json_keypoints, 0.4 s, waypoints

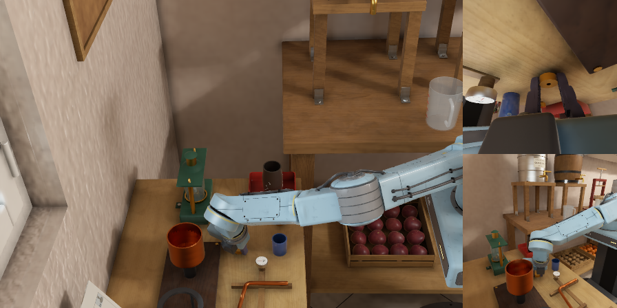R 670 78 17, -15 -26 -95, 86 -50 0, 25. Camera 544 1181 1224, 10 -78 -62, -100 -7 -6
{"arm": {"points": [688.5, 108.9, 131.9, 651.0, 88.9, 17.4, 689.8, 66.3, 17.4]}}

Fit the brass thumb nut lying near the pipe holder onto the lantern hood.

{"arm": {"points": [709.8, 10.8, 241.6, 696.0, -23.8, 127.1, 715.9, -25.9, 127.1]}}
